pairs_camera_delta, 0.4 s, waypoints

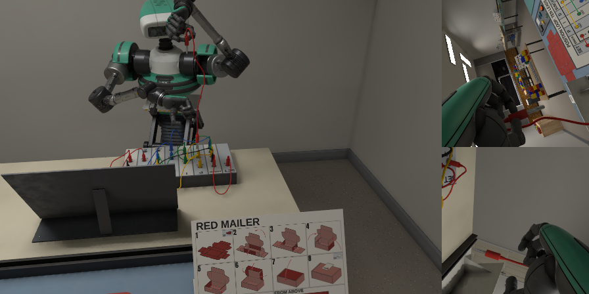R -124 -85 1441, 36 78 -52, 92 -21 33, 27, tips 16 18 106, 16 76 108, 6 43 74, -10 40 66, -22 39 60. L -111 -355 1278, 55 73 -41, 79 -29 54, 2, tips 17 -34 107, 18 -57 109, 7 -46 63, -10 -43 55, -22 -42 51. Base. Camera 924, 0 -88 -48

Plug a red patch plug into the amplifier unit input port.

R: position x=+20 y=+3 z=-9 rotation rx=-0.2 ry=+9.1 rz=+4.0 grip=+1 thumb thumb_x=+0 thumb_y=+0 thumb_z=+0 index index_x=+0 index_y=+0 index_z=+0 middle middle_x=+0 middle_y=+0 middle_z=+0 ring ring_x=+0 ring_y=+0 ring_z=+0 little little_x=+1 little_y=+0 little_z=-1 | L: position x=+0 y=+0 z=+0 grip=-2 thumb thumb_x=+0 thumb_y=-9 thumb_z=-4 index index_x=+2 index_y=+10 index_z=-6 middle middle_x=+0 middle_y=+0 middle_z=+0 ring ring_x=+0 ring_y=+0 ring_z=+0 little little_x=+0 little_y=+0 little_z=+0 | base forward=+0 left=+0 turn_left=+0.0
